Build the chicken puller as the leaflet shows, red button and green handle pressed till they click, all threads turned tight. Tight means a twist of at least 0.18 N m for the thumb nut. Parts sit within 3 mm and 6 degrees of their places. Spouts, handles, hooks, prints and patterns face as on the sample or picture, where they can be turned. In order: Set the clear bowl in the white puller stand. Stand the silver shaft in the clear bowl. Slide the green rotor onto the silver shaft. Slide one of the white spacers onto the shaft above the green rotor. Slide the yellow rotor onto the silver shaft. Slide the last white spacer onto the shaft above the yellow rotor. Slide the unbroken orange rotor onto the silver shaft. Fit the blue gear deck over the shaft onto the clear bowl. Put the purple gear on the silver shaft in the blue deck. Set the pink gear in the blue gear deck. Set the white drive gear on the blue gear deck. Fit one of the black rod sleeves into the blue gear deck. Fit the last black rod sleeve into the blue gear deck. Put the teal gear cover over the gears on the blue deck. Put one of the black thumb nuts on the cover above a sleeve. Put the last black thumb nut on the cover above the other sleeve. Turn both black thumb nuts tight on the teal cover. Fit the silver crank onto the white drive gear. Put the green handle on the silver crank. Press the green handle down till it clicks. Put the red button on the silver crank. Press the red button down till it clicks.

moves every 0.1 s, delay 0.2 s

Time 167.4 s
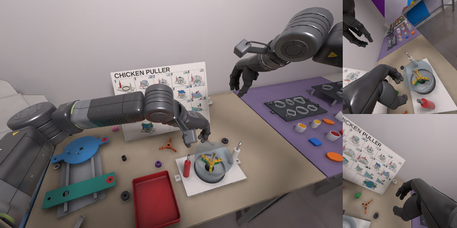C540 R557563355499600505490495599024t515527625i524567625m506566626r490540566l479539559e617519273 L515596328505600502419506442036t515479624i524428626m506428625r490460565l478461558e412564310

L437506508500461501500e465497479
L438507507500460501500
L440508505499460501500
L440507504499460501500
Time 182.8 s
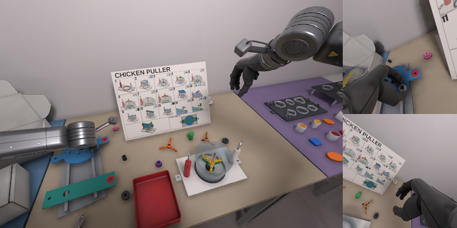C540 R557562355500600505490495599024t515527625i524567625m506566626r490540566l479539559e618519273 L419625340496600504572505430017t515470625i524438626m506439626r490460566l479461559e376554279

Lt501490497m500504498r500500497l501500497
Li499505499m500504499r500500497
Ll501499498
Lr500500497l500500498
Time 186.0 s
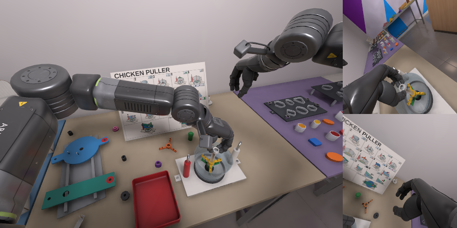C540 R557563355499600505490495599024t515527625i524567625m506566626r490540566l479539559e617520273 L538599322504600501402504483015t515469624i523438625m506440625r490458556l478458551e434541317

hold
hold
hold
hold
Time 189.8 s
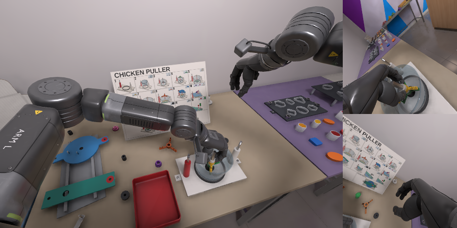C540 R557562354499600505490495599024t515527625i524567625m506566626r490540566l479539559e617519273 L538614322504600501402504483015t515469624i523439625m506440625r490458556l478458551e436549318

L498498499t500498500i500501500m500501500
Lt500501500i500499500m500499500r500501500
L499499499t500501500i499499500m500499500r500501500
Lt500502500i500498500m500498500
L499497499i500498500m500498500
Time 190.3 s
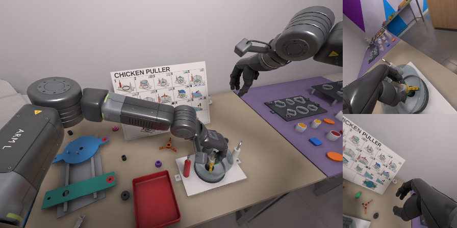C540 R557562354499600505490495599024t515527625i524567625m506566626r490540566l479539559e617519273 L538614322504600501402504483016t515470624i524438625m506439625r490458556l478458551e435549318

L499490499
L499480499t500502500i500498500m500496500r500501502l500501502
L499463499500499500500t500504500i500495500m500494500r500501503l501503503
Re500499500 L496453501500497500500r500501507l501502505e494473496
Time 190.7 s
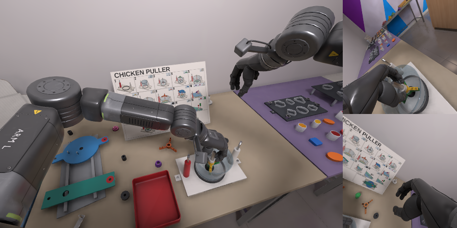C540 R557562354499600505490495599024t515527625i524567625m506566626r490540566l479539559e617519273 L538613322504600501402504483020t515471624i524436625m506437625r490458556l478458551e435548318

L486462508500491499500e485474494
L474482515500483499500r500500504l500500502e478483493
L463501523500474500500r500500502l500500502e471495493
L457512528500466500500r500500502
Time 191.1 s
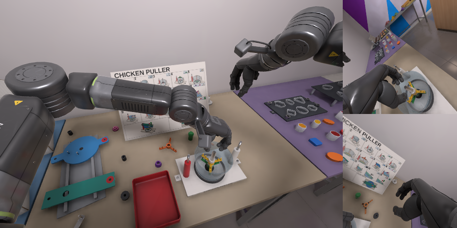C540 R557562354499600505490495599024t515527625i524567625m506566626r490540566l479539559e617519273 L535597323505600502403505477029t515475624i524431625m506431625r490460562l479461556e432538316

L456523528500462500500r500500502
L460525525500461500500r500500502l501500502
L462528525500461500500
L462530524501462500500e494521500
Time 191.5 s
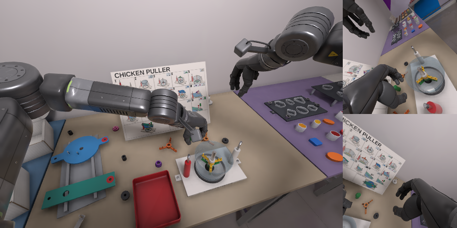C540 R557563355499600505490495599024t515527625i524567625m506566626r490540566l479539559e617519273 L519602334504600503423505436030t515475624i524431625m506431625r490460565l478461558e421539313

L463533523501466500500e496520500
L468533520501472501500
L480526513500483501500
L490518506500492500500
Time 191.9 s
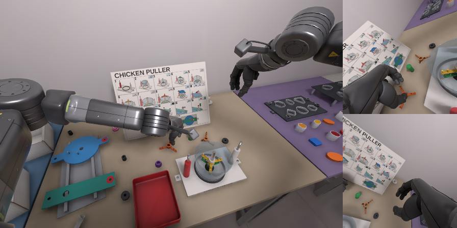C540 R557563355499600505490495599024t515527625i524567625m506566626r490540566l479539559e617519273 L503615345502600505467505406030t515475624i524431625m506431625r490460566l479461559e417548313

L497510501
L499505499
hold
hold
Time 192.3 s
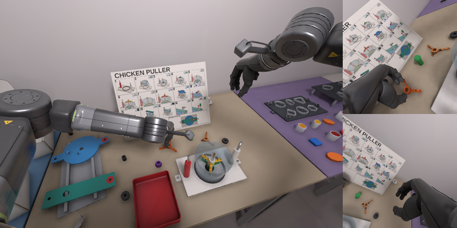C540 R557563354499600505490495599024t515527625i524567625m506566626r490540566l479539559e617519273 L498624349501600505483505402030t515475624i524431625m506431625r490460566l479461559e417554313

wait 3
L500499499
hold
L500499499
hold
hold
L500506498
L500512498500499500500
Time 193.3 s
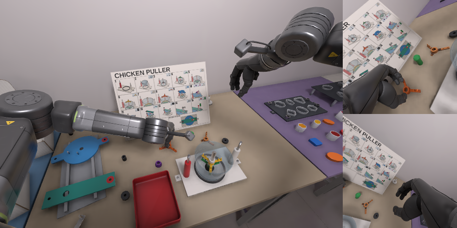C540 R557563355499600505490495599024t515527625i524567625m506566626r490540566l479539559e617519273 L498624349501600505482505402030t515475624i524431625m506431625r490460566l479461559e417554313

L499513498
L499508499
L499505499
L499503499
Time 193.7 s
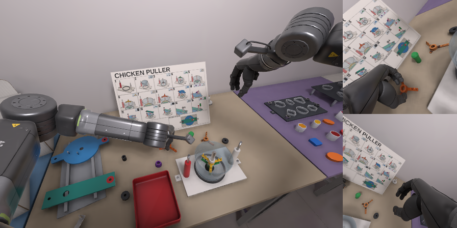C540 R557563355499600505490495599024t515527625i524567625m506566626r490540566l479539559e617519273 L498629348501600505483505402030t515475624i524431625m506431625r490460566l479461559e418557313

hold
hold
Lt500498500i500503500m500503500
Lt500496500i500505500m500505500
L500500499t500496500i500505500m500505500
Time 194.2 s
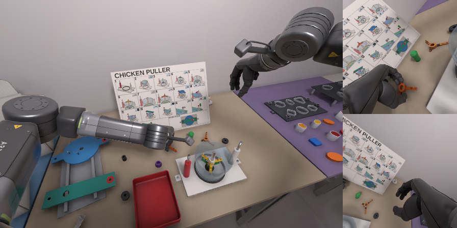C540 R557563354499600505490495599024t515527625i524567625m506566626r490540566l479539559e617519273 L498630348501600505483505402030t515475624i524431625m506431625r490460566l479461559e418558313

Lt500496500i500505500m500505500
Lt500496500i500504500
Lt500501500i500501500m500501500
Lt500496499i500502499m500502499r500500499
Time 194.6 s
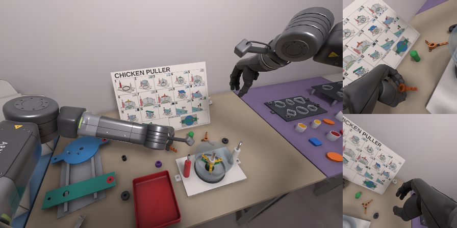C540 R557563355499600505490495599024t515527625i524567625m506566626r490540566l479539559e617519273 L498630348501600505483505402020t515471624i524437626m506437626r490460566l479461559e418558313

L499499500t501492498i499503499m500504498r500500497l500500498
Lt501488497i499505499m500505498e502495501
Li499504499r500500497l501500497
Lt501489497i499506498m499506498r500500497
Lr500500497l501499498
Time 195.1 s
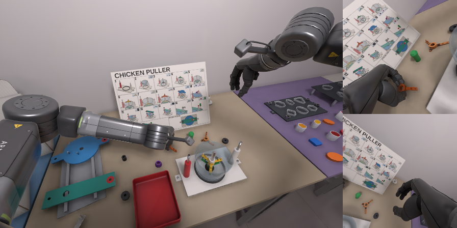C540 R557563355499600505490495599024t515527625i524567625m506566626r490540566l479539559e617519273 L498630349501600505483505402017t515470624i523438626m507438625r490460564l479461557e418558313

Lr500500497l500500498
L499497498m500505498r500500497l500500498
L499490498500501500500
L501480498501503500500r500499497l500499498
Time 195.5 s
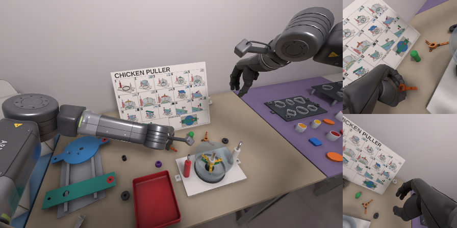C540 R557563354499600505490495599024t515527625i524567625m506566626r490540566l479539559e617519273 L498630348501600505483505402017t515470624i523438625m506438625r490460560l479460555e418557314

L505466496501510500500
L512454491500518500500
L522450484500527500500t500489497r500499499l500499499e494466496
Re500500500 L531454477500533500500
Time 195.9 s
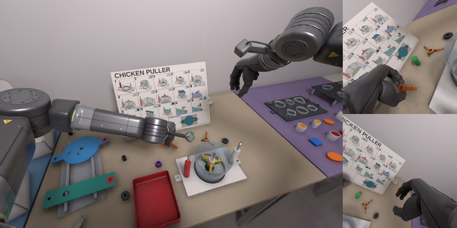C540 R557563354499600505490495599024t515527625i524567625m506566626r490540566l479539559e617519273 L499620347501600506474506404017t515470624i523438625m506438625r490459557l479460552e417553313

L538461473499536500500
L542470470499537501500r499499499l500499499
L545473469500537500500e523480504
L547480466500535500500
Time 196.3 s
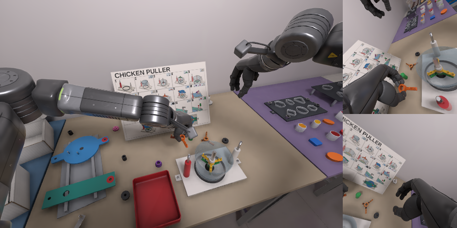C540 R557563354499600505490495599024t515527625i524567625m506566626r490540566l479539559e617519273 L513602338503600504432505426017t515470624i523438625m506438625r490458557l478459552e417541312

L544488469500529500500
L539494472500522499500
L525502481499514499500
L511507490500507500500
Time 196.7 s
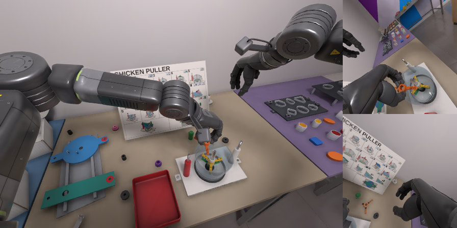C540 R557562354499600505490495599024t515527625i524567625m506566626r490540566l479539559e617519273 L533595325504600502406505465016t514470624i523438625m506438625r490458556l478458551e428534315

L503506497
L500504498
hold
hold
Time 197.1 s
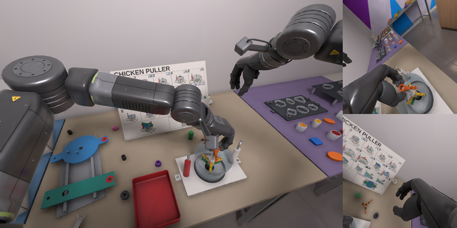C540 R557562354499600505490495599024t515527625i524567625m506566626r490540566l479539559e617519273 L538597321504600502404505474016t514470624i523438625m506438625r490458556l478458551e435537316

hold
hold
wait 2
L498501500500503500500
L498503501500506500500t503489497r500499500
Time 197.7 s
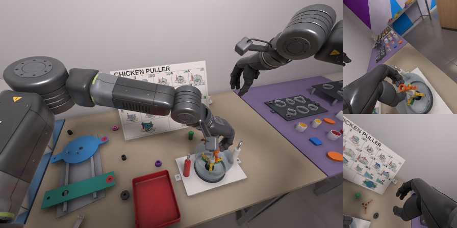C540 R557562354499600505490495599024t515527625i524567625m506566626r490540566l479539559e617519273 L538597321504600502404505474016t514470624i523438625m506438625r490458556l478458551e435537316

L499503501
L499503500
L499503498
L499503498e502498500
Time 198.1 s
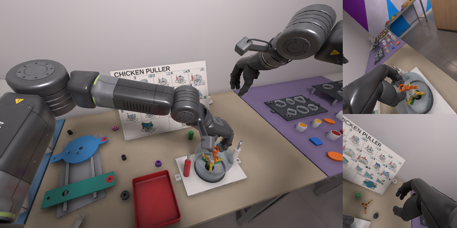C540 R557562354499600505490495599024t515527625i524567625m506566626r490540566l479539559e617519273 L538599322504600501402505479016t515469624i524438625m506439625r490457556l478458551e434539316

L499503499
L499503499
L499503499
hold
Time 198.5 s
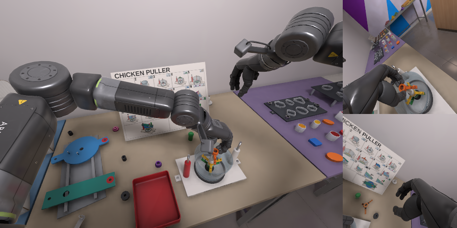C540 R557563355499600505490495599024t515527625i524567625m506566626r490540566l479539559e617519273 L538602322504600501402505479016t515469624i524438625m506439625r490457556l478458551e435539317

hold
hold
L498510499500501500500
L498521499500502500500
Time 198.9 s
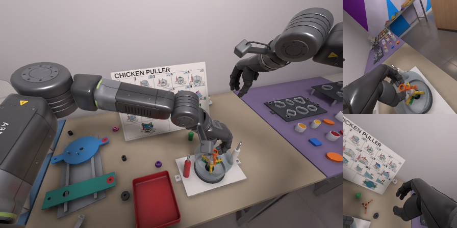C540 R557563355499600505490495599024t515527625i524567625m506566626r490540566l479539559e617519273 L538602322504600501402505479016t515469624i524438625m506439625r490457556l478458551e435540317

L498522499
L499515499
L499509498
L499506498
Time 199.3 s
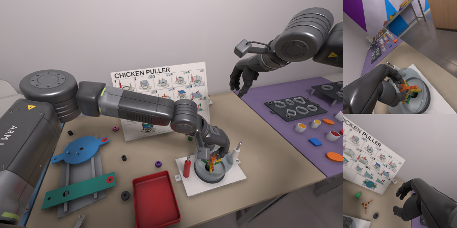C540 R557563355499600505490495599024t515527625i524567625m506566626r490540566l479539559e617519273 L538609322504600501402504481016t515469624i524438625m506439625r490457556l478458551e435544317

hold
L499500499500501500500
hold
Lt501490497
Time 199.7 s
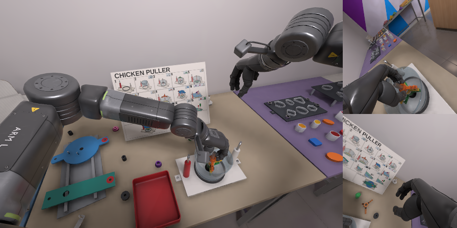C540 R557563355499600505490495599024t515527625i524567625m506566626r490540566l479539559e617519273 L538612321504600501402505481016t515469624i524438625m506439625r490457556l478458551e436546318

Lt501492498i499505499m500503499
L499499499t500497500i500502500m500501500
Lt500501500i500499500m500499500
Lt500501500i500499500m500499500
Lt500502500i500498500m500498500
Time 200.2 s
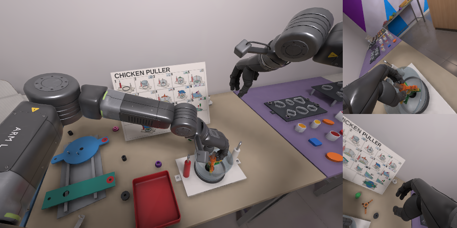C540 R557563355499600505490495599024t515527625i524567625m506566626r490540566l479539559e617519273 L538612321504600501402505481017t515470624i524438626m506438625r490457556l478458551e436546318

Lt500502500i500497500m500497500
L499496499t501503500m500497500
L499484499t501502500i500497500m500497500r500500501l500500501
L499470499m500497500r500503503l501502503e497481498
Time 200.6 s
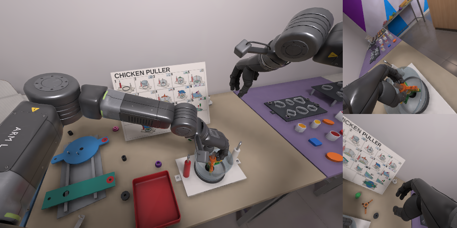C540 R557563355499600505490495599024t515527625i524567625m506566626r490540566l479539559e617519273 L538612321504600501402504481021t514472624i524435626m506436625r490457556l478458551e436546318

L499463499r500502506l501503504
L499464499r500500504l500501503
L498477499r500500503l500501502
Lr500500502l500500502
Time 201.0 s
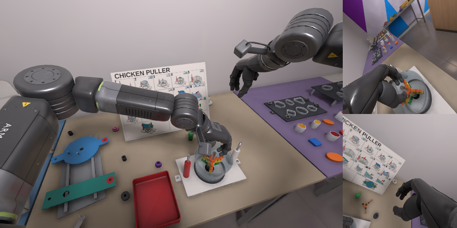C540 R557563355499600505490495599024t515527625i524567625m506566626r490540566l479539559e617519273 L538600321504600501402504481027t515474624i524432626m506432625r490459560l478460554e434539317

L499498499m501500500r500500502
Lr500500502l501500502
Lr500501503
Lt500504501i500494501m500498501l501501502
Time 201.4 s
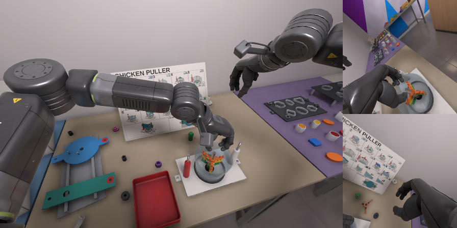C540 R557563355499600505490495599024t515527625i524567625m506566626r490540566l479539559e617519273 L538597322504600501402504481027t515474624i524432626m506432625r490459563l478460556e434538316

Lt499516502i499482502m499488502r500503513l501503506
Lt500528501i498474501m499477502r498488541l501501527
Lt500532498i497470497m498471500r496461554l497477546
Lt501524497i498479497m498476499r497439542l491441540
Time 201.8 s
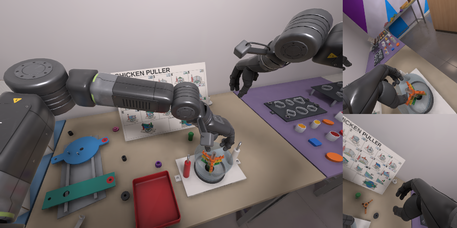C540 R557563355499600505490495599024t515527625i524567625m506566626r490540566l479539559e617519273 L538596321504600501402504481046t515483626i523420628m506425627r490462573l479463562e434538317

Lm498483497r499449516l492437517
Lm499492498r501473501l496461498
Lr501486498l500485494
Lm500499500l500494496
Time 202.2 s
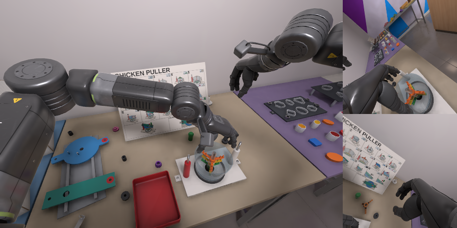C540 R557563355499600505490495599024t515527625i524567625m506566626r490540566l479539559e617519273 L538597321504600501402504481096t515512623i521394624m504395625r487401623l472402606e434538317

Lr500495499
hold
hold
hold
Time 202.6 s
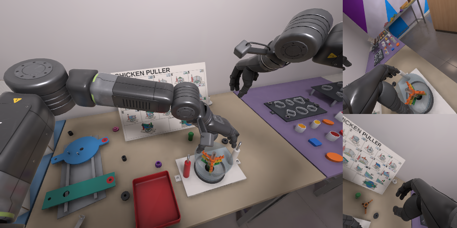C540 R557563355499600505490495599024t515527625i524567625m506566626r490540566l479539559e617519273 L538597321504600501402504481096t516512623i521394624m504394625r488393622l472399604e434538317

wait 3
L493495501501501500500t499493501i500506501m500503500r500502500l500503502
L484492503501503500500t499487501i500512501m500508500r500508500l500508504
L466495508501506500500t500484501i500515501m500513500r500512500l500511505
L450501512501510500500t500487500i500513500m500513500r500511500l500510503
L441505515502514501500t500487500i500512500m500512500r500511500l500511502e449517487
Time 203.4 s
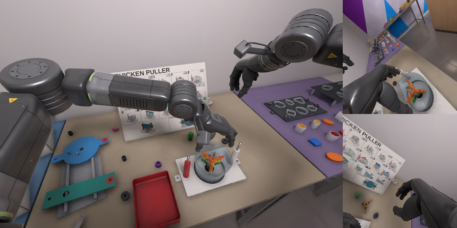C540 R557563355499600505490495599024t515527625i524567625m506566626r490540566l479539559e617519273 L535595322504600502402504483092t515506624i521401625m504397625r488396622l472402606e431538316

L438508515503517501500t500493500i500511500m500512500r500512500l500505500e451519483
L438509515503520501500t500493500i500505500m500512500r500511500l500504500e457522482
L440509515504521500500t500495500i500504500m500505500r500506500l500503500e463521481
L439511515504522500500m500504500r500505500
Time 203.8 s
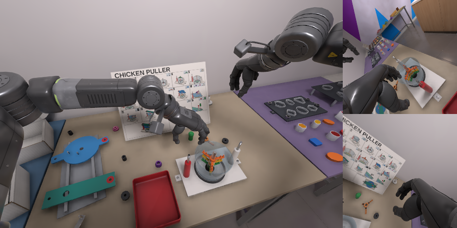C540 R557563354499600505490495599024t515527625i524567625m506566626r490540566l479539559e617519273 L512597328504600504400504502059t515490624i521418625m504413625r488412622l472416609e411544310

L439511515504523500500t500492500i500506500r500504500
L438513516504524500500t500499500i500501500r500502500
L439513516504524500500t500492499i500504499m500503499r500501500e484511487
L439513516504523500500t500503500i500498500m500501500e487506489
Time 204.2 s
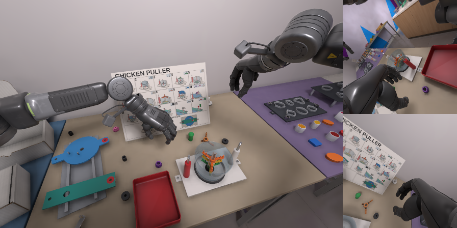C540 R557563355499600505490495599024t515527625i524567625m506566626r490540566l479539559e617519273 L487602335507599508406504533048t515484624i521422625m504421625r488420622l472419609e397553302

L439513516504523499500e491505492
L438513516503522499500e494506494
L439514516503521499500e498505498
L440515516503520499500e500505499
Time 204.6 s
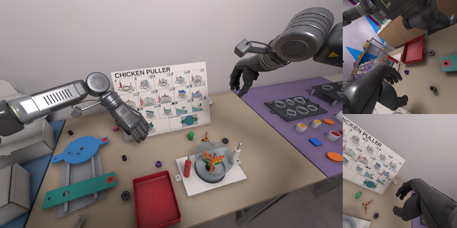C540 R557563355499600505490495599024t515527625i524567625m506566626r490540566l479539559e617519273 L462607342512599511422502562045t515483624i521423625m504422625r488421622l472419609e390557296

L442516515503518499500e503505502
L445518515502515500500e507505506
L451518513502512500500e509505509
L468516508501508501500
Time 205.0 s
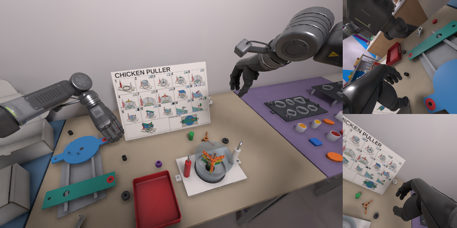C540 R557563355500600505490495599024t515527625i524567625m506566626r490540566l479539559e618519273 L436613348519598511443502582048t515485624i521422625m504422625r488421622l472419609e389559295

L485513504
L496509502
L500504500
L501501499
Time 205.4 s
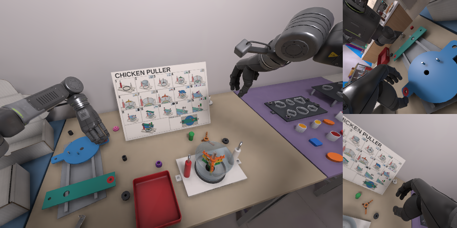C540 R557563354500600505490495599024t515527625i524567625m506566626r490540566l479539559e618519273 L422620352521597510453501588048t515485624i521422625m504422625r488421622l472419609e392561297

hold
hold
hold
hold
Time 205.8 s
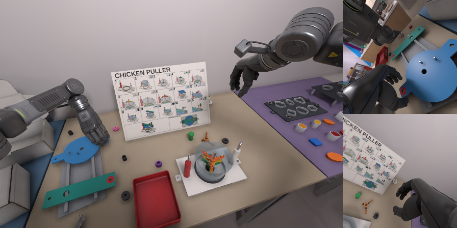C540 R557563354500600505490495599024t515527625i524567625m506566626r490540566l479539559e618519273 L421622352520597510453500588048t515485624i521422625m504422625r488421622l472419609e392562297

hold
L502498499
hold
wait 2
L501506499500501500500
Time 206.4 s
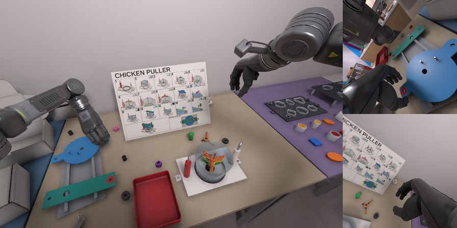C540 R557563355500600505490495599024t515527625i524567625m506566626r490540566l479539559e618519273 L422622352520598510453500588048t515485624i521422625m504422625r488421622l472419609e393562298

L501512499
L501512499
L500508499
L500505499
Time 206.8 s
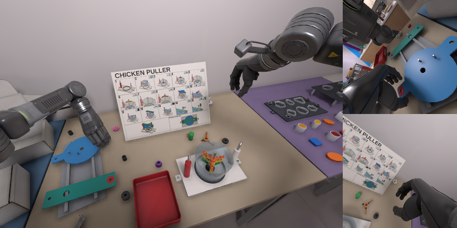C540 R557563355500600505490495599024t515527625i524567625m506566626r490540566l479539559e618519273 L422625352520598510454500589048t515485624i521422625m504422625r488421622l472419609e393563298

L500503499
hold
hold
Lt500497500i500503500m500502500r500503500l500502500
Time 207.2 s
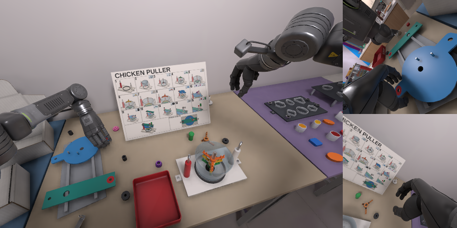C540 R557563354500600505490495599024t515527625i524567625m506566626r490540566l479539559e618519273 L422628352520598510454500589048t515485624i521422625m504422625r488421622l472419609e394565298

Lt500492500i500508500m500508500r500509500l500508500
Lt500488500i500512500m500512500r500512500l500511500
Lt500489500i500512500m500512500r500512500l500511500
L500499499t500497500i500502500m500500499r500505500l500505500
Lt502482495i500508497m500501498
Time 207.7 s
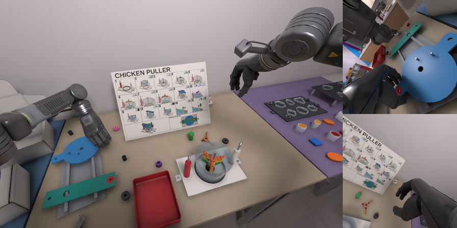C540 R557563354500600505490495599024t515527625i524567625m506566626r490540566l479539559e618519273 L422628352520598510454500589032t515477625i521430626m504431625r488431622l472428609e394565298

Lt503466487i499515494m500505497
Lt504461483i499521492m501510496
Lt504465485i499523493
Lt504464485i499526492m501514496r500504499l500503500
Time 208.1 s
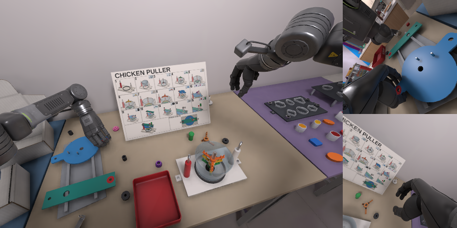C540 R557563355500600505490495599024t515527625i524567625m506566626r490540566l479539559e618519273 L422628352520598510454500589029t515473624i521429625m504429625r488433622l472431609e394565298

hold
Lt504464484
Lr501506498
L501498499
L501494499
